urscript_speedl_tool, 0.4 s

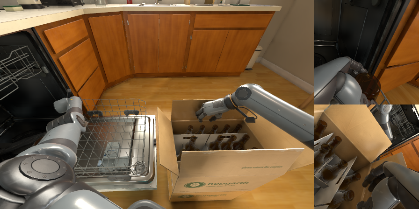R 246 459 400, 3 97 26, -100 0 10, 33, tips 17 22 123, 26 71 124, 6 71 124, -13 40 67. L -600 578 682, 19 62 76, 98 -7 -18, 49, tips 17 -15 124, 26 -79 125, 6 -82 124, -14 -43 56. Base. Head 24 42. Camera 994, 0 67 74, 100 0 0

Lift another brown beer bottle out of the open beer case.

speedl(in_tool([0.017, 0.010, 0.027, -0.02, 0.00, 0.01]), a=5) # right
rq_move(147) # right
set_thumb([0.000, 0.000, 0.000]) # right
set_index([0.000, 0.000, 0.000]) # right
set_middle([0.000, 0.000, 0.000]) # right
set_ring([0.000, 0.000, 0.000]) # right
speedl(in_tool([0.000, 0.000, 0.000, 0.00, 0.00, 0.00]), a=5) # left
rq_move(164) # left
set_thumb([0.000, 0.000, 0.000]) # left
set_index([0.000, 0.000, 0.000]) # left
set_middle([0.000, 0.000, 0.000]) # left
set_ring([0.000, 0.000, 0.000]) # left
set_base([0.000, 0.000, 0.000])
set_head([0.00, 0.00])
